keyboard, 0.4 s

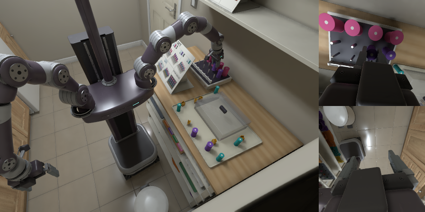R -481 697 160, 0 100 0, -86 0 -51, 94. L 408 719 949, 26 96 13, 45 0 -89, 30. Base. Camera 840, 0 79 62, 100 0 0

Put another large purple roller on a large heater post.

L> f19 w1 x30
